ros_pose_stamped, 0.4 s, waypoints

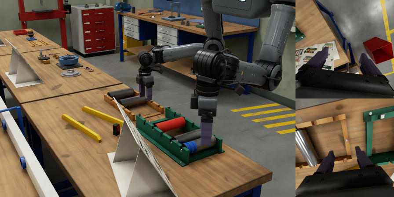R 259 -436 118, 0 1 -100, -7 100 1, 62. L 482 392 324, 0 0 -100, 57 82 0, 94. Base. Camera 1043 1130 789, -42 -83 -36, -89 46 -1
right_pose: {position: {x: 0.2593, y: -0.4361, z: 0.1177}, orientation: {x: -0.033, y: 0.999, z: 0.004, w: 0.001}}
right_gripper: {position: 0.0623}
left_pose: {position: {x: 0.4816, y: 0.3924, z: 0.3242}, orientation: {x: 0.301, y: 0.954, z: -0.001, w: 0.001}}
left_gripper: {position: 0.0940}
base: {forward: 0.0000, left: 0.0000, turn_left: 0.000}

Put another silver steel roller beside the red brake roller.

right_pose: {position: {x: 0.2645, y: -0.5996, z: 0.0930}, orientation: {x: -0.033, y: 0.999, z: 0.000, w: 0.001}}
left_pose: {position: {x: 0.4814, y: 0.3923, z: 0.3241}, orientation: {x: 0.301, y: 0.954, z: -0.001, w: 0.000}}
base: {forward: 0.0000, left: 0.0001, turn_left: 0.000}
